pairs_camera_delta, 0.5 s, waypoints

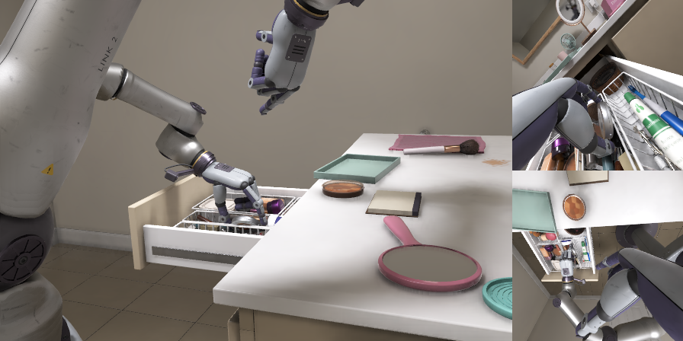R 9 -167 839, -50 -2 86, -3 100 0, 71, tips 17 -12 136, 28 114 137, 5 36 99, -11 31 88. L -22 115 1134, 33 92 21, -87 21 45, 47, tips 16 -4 137, 27 -99 138, 5 -36 99, -11 -30 89. Camera 427, -4 -97 -23

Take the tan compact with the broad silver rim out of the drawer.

R: position x=+0 y=+0 z=+0 grip=+1 thumb thumb_x=+0 thumb_y=+0 thumb_z=+0 index index_x=+0 index_y=+0 index_z=+0 middle middle_x=+0 middle_y=+0 middle_z=+0 ring ring_x=+0 ring_y=+0 ring_z=+0 | L: position x=-1 y=+1 z=+0 rotation rx=-0.1 ry=-0.1 rz=+0.0 grip=-5 thumb thumb_x=+1 thumb_y=-3 thumb_z=+0 index index_x=+0 index_y=+5 index_z=+0 middle middle_x=+0 middle_y=+0 middle_z=+0 ring ring_x=+0 ring_y=+0 ring_z=+0
